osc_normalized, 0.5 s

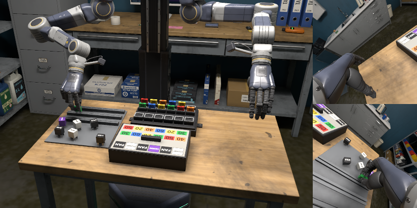R 460 -206 956, 0 0 -100, 100 2 0, 3, tips 15 38 124, 23 56 125, 6 57 125, -9 40 61, -21 40 55. L 548 454 1071, 0 -1 -100, -100 -1 0, 96, tips 15 12 123, 21 -106 124, 4 -106 125, -13 -107 122, -28 -104 102. Base. Camera 1526 317 1566, -87 -16 -46, -19 98 0

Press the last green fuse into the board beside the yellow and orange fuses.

[-0.137, 0.514, 0.287, 0.001, -0.016, 0.001, 1.00, 0.000, 0.000, 0.000, 0.000, 0.000, 0.000, 0.000, 0.000, 0.000, 0.001, 0.006, -0.009, -0.004, -0.001, -0.013, 0.000, 0.000, 0.000, 0.000, 0.000, 0.000, -1.00, 0.000, 0.000, 0.000, 0.000, 0.000, 0.000, 0.000, 0.000, 0.000, 0.000, 0.000, 0.000, 0.000, 0.000, 0.000, 0.000, 0.000, 0.000]
